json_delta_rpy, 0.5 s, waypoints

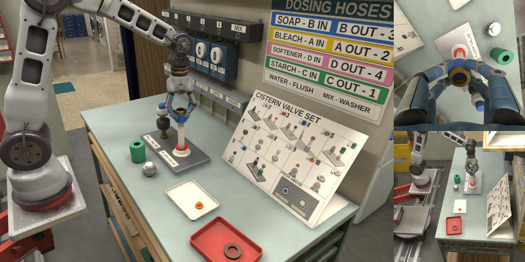R 778 -55 198, 0 0 -100, -92 40 0, 20, tips 19 -17 146, 18 19 146, -18 18 146, -18 -18 146. Camera 350 -830 621, 47 73 -49, 84 -54 0

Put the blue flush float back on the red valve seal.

{"arm": {"position": {"x": -0.5, "y": 0.3, "z": -47.7}, "grip": 0.04, "thumb": {"thumb_x": -0.9, "thumb_y": 15.5, "thumb_z": -6.7}, "index": {"index_x": 0.0, "index_y": -22.9, "index_z": -9.9}, "middle": {"middle_x": 0.0, "middle_y": -22.9, "middle_z": -9.9}, "ring": {"ring_x": 0.0, "ring_y": 22.6, "ring_z": -9.7}}}
